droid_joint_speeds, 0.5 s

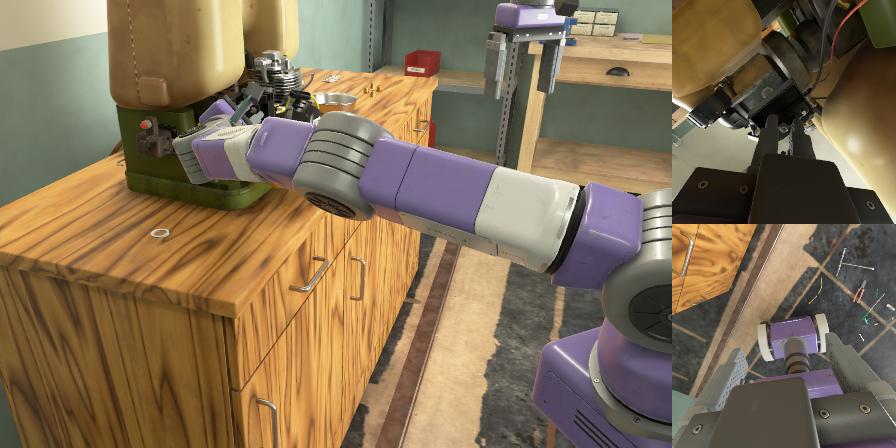R joints -30 33 3 73 -18 85 35, 458 3 1114, 0 0 -100, 0 -100 0, 94. L joints 41 64 32 41 55 51 22, 733 367 1038, 84 -55 0, 37 57 73, 16. Torso joints 178. Camera -249 623 1315, 82 -36 -44, -39 -92 1

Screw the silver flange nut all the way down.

[0.00, 0.00, 0.00, 0.00, 0.00, 0.00, 0.00, 0.00, -0.06, -0.06, -0.21, 0.05, 0.22, 0.04, 2.04, 0.82, 0.000]
